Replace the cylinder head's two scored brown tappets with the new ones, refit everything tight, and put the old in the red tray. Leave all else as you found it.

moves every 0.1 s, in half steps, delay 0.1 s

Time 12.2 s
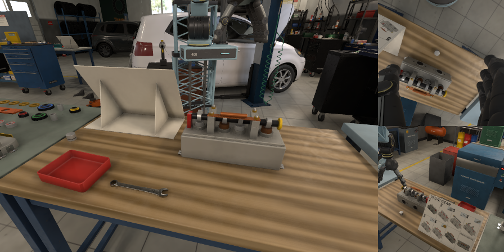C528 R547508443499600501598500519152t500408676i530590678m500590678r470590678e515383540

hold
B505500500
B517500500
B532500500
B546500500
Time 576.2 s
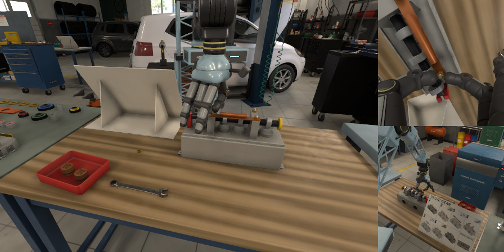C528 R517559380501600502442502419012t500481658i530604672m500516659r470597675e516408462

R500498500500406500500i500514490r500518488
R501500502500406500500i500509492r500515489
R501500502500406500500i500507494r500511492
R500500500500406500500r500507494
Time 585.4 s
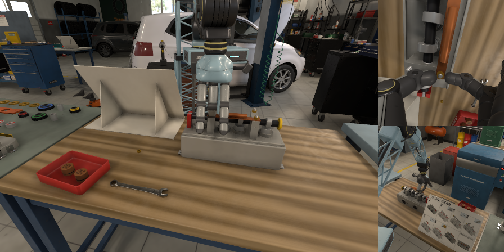C528 R516559381500600502498502400013t500481658i530617664m500517659r470617664e509409462

R500498500498406501500i500506495r500504497
R500500500498406501500i500505496r500505496
R501500502500412500500r500505496
R500500500500444500500r500505496
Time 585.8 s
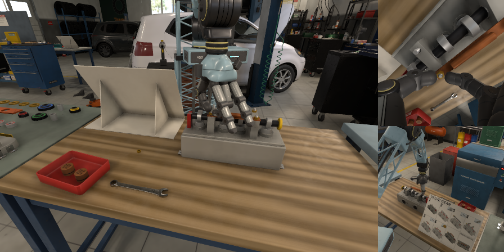C528 R516559381498600501554502416013t500481658i530624657m500517660r470620661e502410463

hold
R500500500500498500500
R500500500
hold
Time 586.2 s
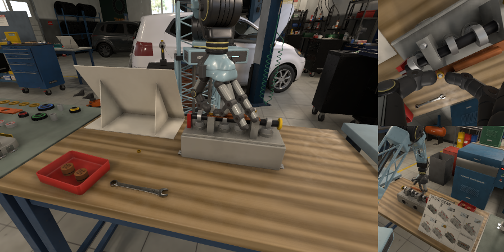C528 R516559381498600501574502432013t500481658i530625657m500517660r470624657e499411463

Rt500502500m500498500
Rm500499499
R500500500500502500500t500503499i500499501m500494497r500498502
Rt500501500i500499500m500498500r500500499
R500500500500502500500m500500501
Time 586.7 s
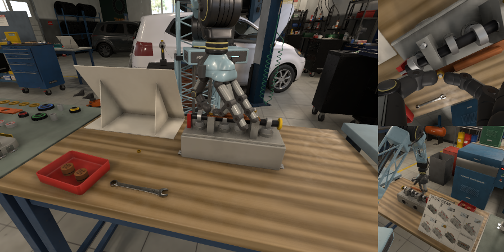C528 R516559381498600501573502431007t500483657i530624657m500513659r470624657e499411463

R500500500500506500500t500502499i500499500m500497499r500499501
R500500500500516500500t500503499i500500499m500496498r500499500e500500500
R500500500500544500500i500501499r500499501
R498500501500574500500t500503499i500501499
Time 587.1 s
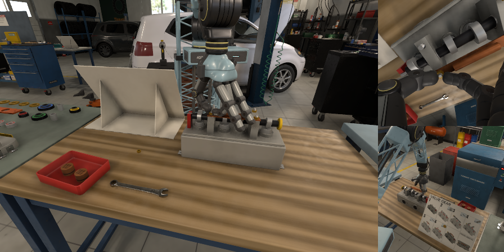C528 R516559380498600501567502426006t500483657i530617663m500513659r470620661e499411463

R501500502502592499500t500503499i500501499m500495498r500494505
R501500502502596499500t500504498i500501500r500496503
R500502500500596500500i500500499m500493497r500496503
R500502500500594500500t500505498i500499500r500496503
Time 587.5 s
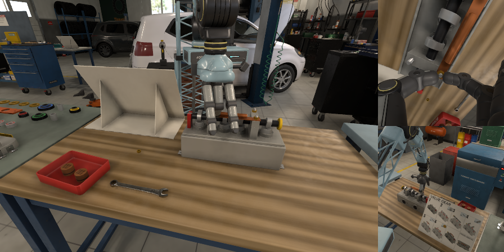C528 R516559381500600503508502400006t500484657i530615665m500513659r470616664e506410462

R500502500500594500500t500505497i500494504m500492496r500493505
R500502500502594499500t500506497i500492505m500491496r500493505
R500502500502594499500i500492505r500494504e536498498
R500502500500594500500i500492505m500492496r500494503
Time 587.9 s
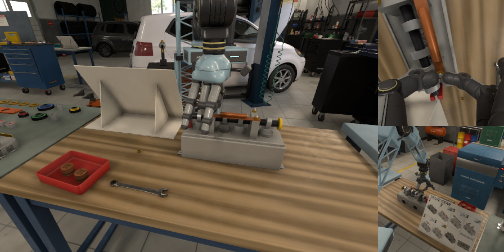C528 R516559381502600502444503417006t500484658i530608669m500513659r470609669e514409462

R500502500501594502500i500492505r500495503
R502502499501588502500t500505497i500492504m500493497r500495503
R502502499500558500500i500494503r500494503
Ri500496502r500496502
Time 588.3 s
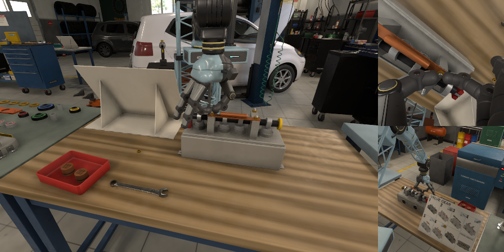C528 R516559381502600501408503462006t500484658i530600674m500513659r470604672e522408462

Ri500496502r500497501
Ri500497501m500494497r500497501
Rt500503498i500499500m500495498r500498501
Rt500501499i500501499m500498499r500501500
R502502499500496500500t500499500i500502499m500501500r500502499
R502502499500492500500
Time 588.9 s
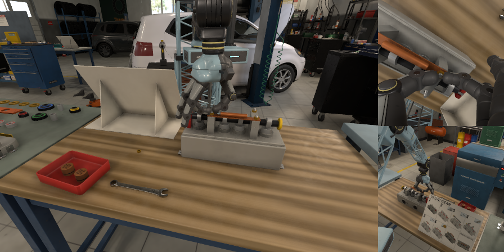C528 R516559381502600501404502471006t500484658i530595676m500513659r470598675e524408462

R502502499500482500500t500498500m500501500e486502499
R500500500500452500500m500502500
R500500500500422500500t500498500m500502500
R500500500500408500500
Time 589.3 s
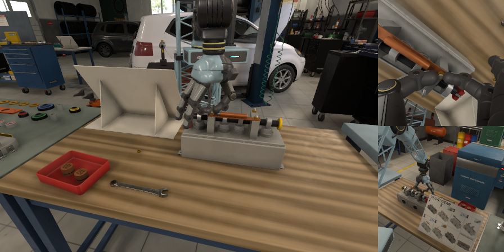C528 R516559381502600501410502456009t500482658i530596675m500515659r470599674e521408462

R500500500500406500500i500510495r500508495
R500498500498406501500i500519489r500515491
R500500500498406501500i500520488r500519488
R501500502500406500500i500515489m500501501r500516489
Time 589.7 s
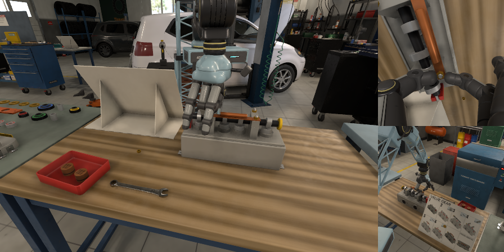C528 R516559380501600502456502410012t500481657i530606671m500516659r470607670e513409462

R500500500500406500500i500510492r500510492
R498500501500406500500i500507494e453506501
R500500500500406500500r500503497
R500500500500406500500
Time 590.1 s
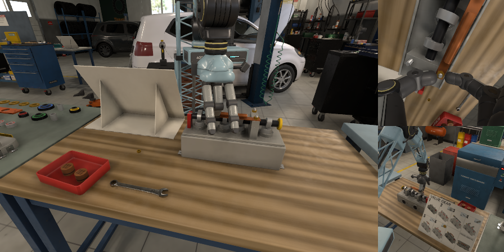C528 R516559381499600502523502403012t500481657i530622659m500517660r470622659e505410462

R500500500498412501500i500501499r500503497
R501500502498444501500r500504496
R500500500500478500500
hold
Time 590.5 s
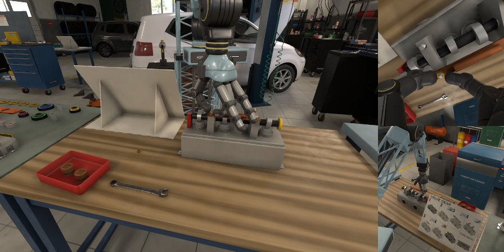C528 R516559381498600501571502429012t500481657i530624657m500517660r470622660e498411463

hold
Rt500501501m500498500r500503497
R500498500500502500500m500499500
Rt500503498i500498502m500494497r500502498
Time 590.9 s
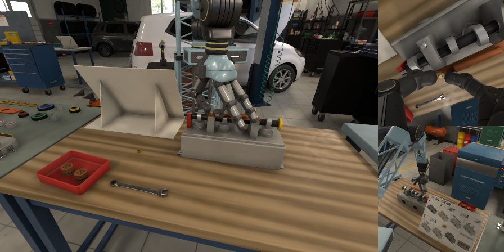C528 R516560381498600501573502432012t500481658i530624657m500517660r470622660e498411462

R500500500500504500500t500501500i500501500m500499500r500503497
R501500502500506500500m500499500
R501500502500516500500t500505498i500497502m500494497r500502498
R498500501500544500500t500509495i500493506m500486492r500498501
